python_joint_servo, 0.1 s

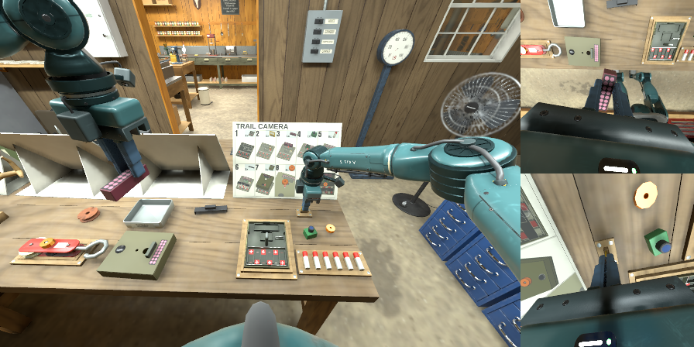R joints 91 20 -119 63 -74 65 -50, 573 -162 901, 0 1 -100, -100 2 0, 2. L joints 134 53 -110 111 118 -97 41, 388 237 1203, 2 2 -100, -24 -97 -2, 21. Torso joints 456. Base. Head 0 37. Camera 116 0 1397, 80 0 -61, 0 -100 0
right.servo_j([1.597, 0.356, -2.081, 1.099, -1.299, 1.135, -0.877])
right.gripper.move(0.002)
left.servo_j([2.342, 0.929, -1.914, 1.934, 2.059, -1.693, 0.712])
left.gripper.move(0.021)
torso.move(0.456)
base.move(0.000, 0.000, 0.000)
head.move(0.001, 0.650)

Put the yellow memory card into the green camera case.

right.servo_j([1.597, 0.356, -2.081, 1.098, -1.299, 1.134, -0.877])
right.gripper.move(0.000)
left.gripper.move(0.010)
head.move(0.004, 0.649)
